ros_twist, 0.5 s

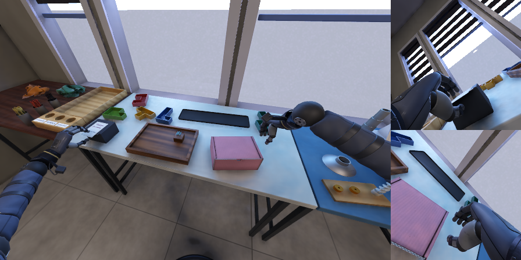R 584 -272 140, 0 0 -100, 100 7 0, 34, tips 15 22 125, 21 71 125, 4 71 125, -13 72 122, -27 74 109. L 607 592 79, 85 -19 -50, -48 11 -87, 29, tips 15 -24 124, 21 -69 125, 4 -67 125, -13 -69 121, -27 -68 109. Base. Head 4 41. Camera 134 5 556, 76 5 -65, 6 -100 0

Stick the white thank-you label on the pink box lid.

right_twist: {linear: {x: 0.000, y: 0.000, z: 0.000}, angular: {x: 0.00, y: 0.00, z: 0.00}}
right_gripper: {position: 0.034}
right_thumb: {thumb_x: 0.000, thumb_y: 0.000, thumb_z: 0.000}
right_index: {index_x: 0.000, index_y: 0.000, index_z: 0.000}
right_middle: {middle_x: 0.000, middle_y: 0.000, middle_z: 0.000}
right_ring: {ring_x: 0.000, ring_y: 0.000, ring_z: 0.000}
right_little: {little_x: 0.000, little_y: 0.000, little_z: 0.000}
left_twist: {linear: {x: 0.002, y: 0.001, z: -0.002}, angular: {x: 0.00, y: 0.00, z: 0.00}}
left_gripper: {position: 0.016}
left_thumb: {thumb_x: 0.000, thumb_y: -0.011, thumb_z: 0.000}
left_index: {index_x: 0.000, index_y: 0.011, index_z: 0.000}
left_middle: {middle_x: 0.000, middle_y: 0.016, middle_z: 0.000}
left_ring: {ring_x: 0.000, ring_y: 0.013, ring_z: 0.000}
left_little: {little_x: 0.000, little_y: 0.015, little_z: 0.000}
cmd_vel: {linear: {x: 0.000, y: 0.000}, angular: {z: 0.000}}
head: {pan: 0.00, tilt: 0.00}
